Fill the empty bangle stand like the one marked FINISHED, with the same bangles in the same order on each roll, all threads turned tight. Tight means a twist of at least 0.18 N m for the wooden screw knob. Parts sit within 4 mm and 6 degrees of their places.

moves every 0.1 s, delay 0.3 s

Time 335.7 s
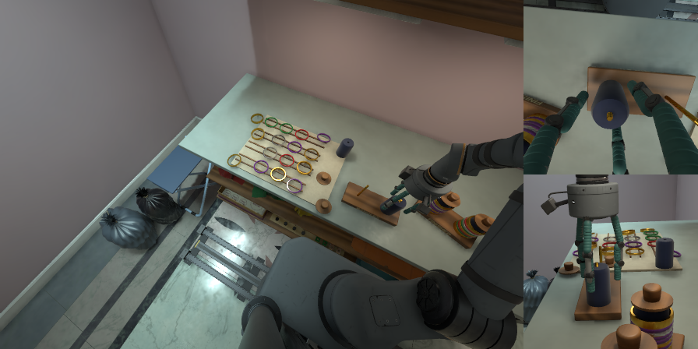C561 R626678317501600499404501470076e610558285

R493464518
R487476533
R481492544
R479501549
R479504550
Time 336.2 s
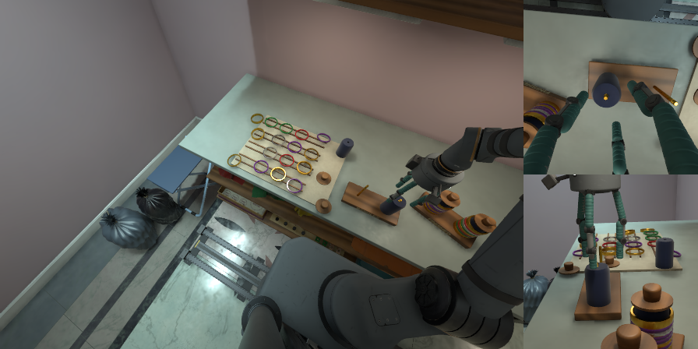C561 R624662323501600500404501471076e605552283

R479504548
R479504548501500500500
R480505549
R480505549
R480505548
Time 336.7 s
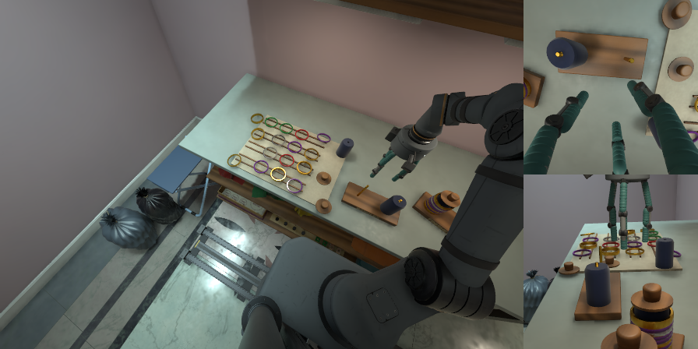C561 R613663349500600499404500471076e599560303

R479504549
R480504547
R482504544
R487503534
R491502523502500500500
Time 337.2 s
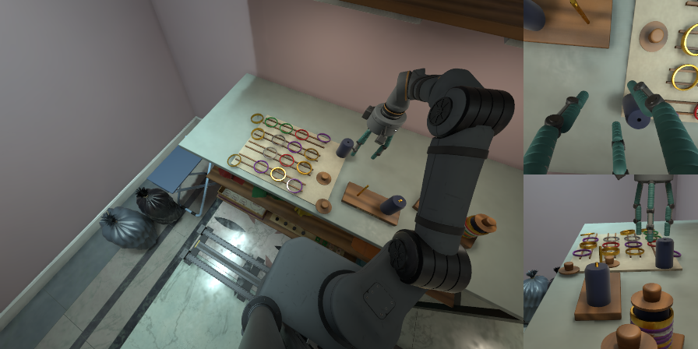C561 R602665376500600499404500471076e591572325

R496501511
hold
hold
hold
R500511499
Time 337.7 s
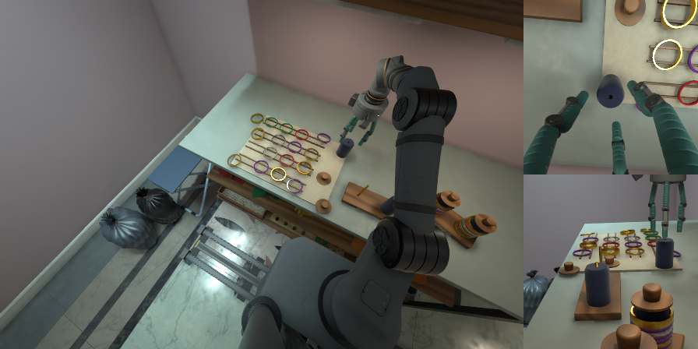C561 R596666389500600500404500471076e587579333

R500523498
R500529498e504516502
R500528500
R500521500
R500512500
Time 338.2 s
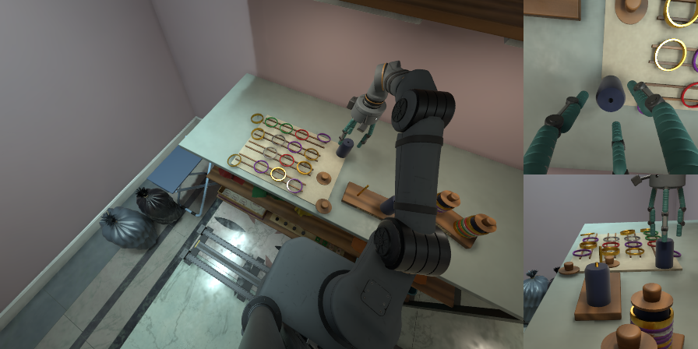C561 R596673388500600500404500471076e588583333

hold
R500501500
hold
R500500500500500500474
hold
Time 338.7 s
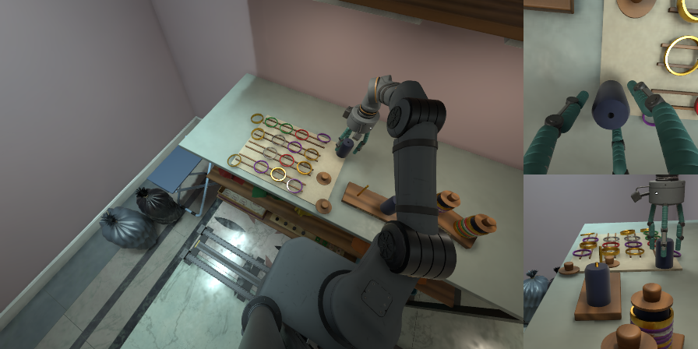C561 R597681388500600500404500471076e589586334

hold
hold
hold
hold
hold
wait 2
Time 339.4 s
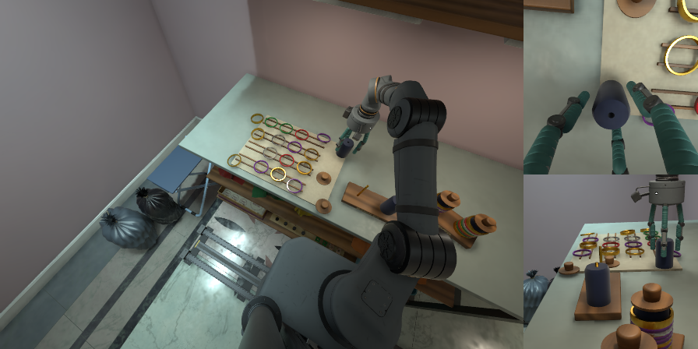C561 R597681388500600500404500471065e589586334

hold
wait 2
R500487498
R501475493
R504469477
R507470462
